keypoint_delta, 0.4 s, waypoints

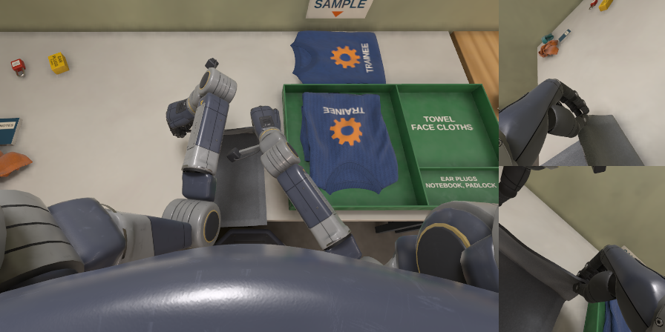R 22 655 387, -7 93 36, -17 -36 92, 0, tips 15 38 125, 20 51 126, 3 49 126, -12 47 122, -28 49 110. L -190 654 388, -3 100 1, 100 3 -5, 0, tips 14 -44 122, 21 -57 125, 4 -57 125, -13 -52 122, -27 -53 109. Base. Head 0 69. Camera 769, 0 93 36, 100 0 0

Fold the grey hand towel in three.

R500508457501497506501496506t503530486i499481492m502493496r500500500l500500500 L499507461501499499501499497t505479490i499515494m500508496r500501499l500500500 B500500500 E500499
